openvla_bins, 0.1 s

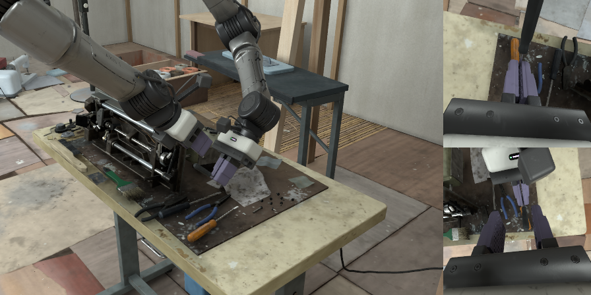R -53 -11 959, 50 48 72, 67 32 -67, 40. L -4 67 1033, -51 85 -10, -67 -33 67, 3. Camera 640, 1 -90 -43

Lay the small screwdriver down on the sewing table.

123 123 121 128 128 128 107 132 135 126 137 132 119 0
